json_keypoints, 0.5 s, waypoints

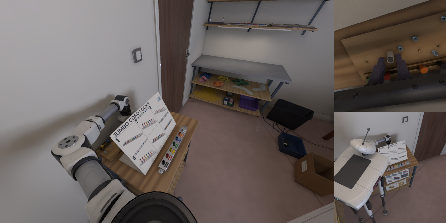R 851 103 50, -1 0 -100, -72 69 0, 25. Base. Camera 251 -21 676, 72 -19 -66, -25 -97 0
{"arm": {"points": [851.7, 103.2, 170.3, 866.7, 87.3, 50.2, 834.6, 118.1, 50.4]}, "base": [0.0, 0.0, 0.000]}

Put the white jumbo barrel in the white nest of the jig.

{"arm": {"points": [851.4, 102.6, 159.7, 857.7, 95.4, 39.7, 843.3, 109.3, 39.8]}, "base": [-0.7, -0.8, -0.001]}
